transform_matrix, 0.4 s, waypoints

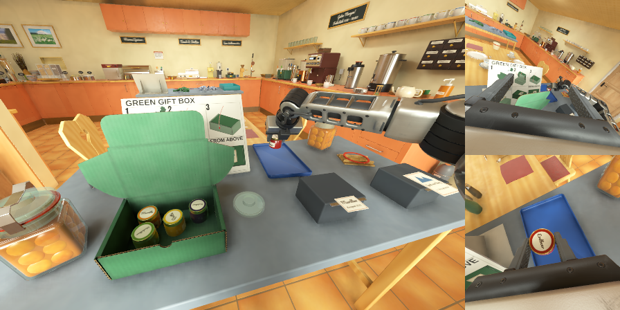R 655 -309 934, 63 -16 -76, -24 -97 0, 46. L 365 210 1245, 78 -62 -7, -59 -77 24, 110. Base. Head -12 29. Camera 129 -19 1181, 85 -19 -49, -21 -98 0
right matrix: 0.743 -0.237 0.625 0.655 -0.179 -0.972 -0.155 -0.309 0.644 0.003 -0.765 0.934; gripper: 0.046
left matrix: 0.204 -0.589 0.782 0.365 0.150 -0.770 -0.620 0.210 0.967 0.243 -0.069 1.245; gripper: 0.110
base: 0.000 0.000 0.000
head: -0.214 0.509

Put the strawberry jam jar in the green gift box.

right matrix: 0.762 -0.132 0.634 0.535 -0.098 -0.991 -0.088 -0.216 0.640 0.005 -0.768 0.948; gripper: 0.036
left matrix: 0.204 -0.589 0.782 0.365 0.150 -0.771 -0.619 0.211 0.967 0.244 -0.069 1.245
